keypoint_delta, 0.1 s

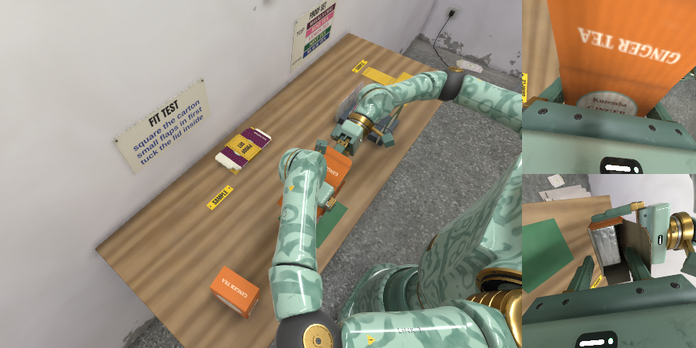R 167 621 420, -57 45 -69, -29 -89 -35, 54. L 125 663 374, 23 94 26, 76 0 -65, 103. Base. Camera 847, 0 83 55, 100 0 0

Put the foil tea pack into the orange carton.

R501500501499499500499499500 L500500500497499503504499497 B500500500
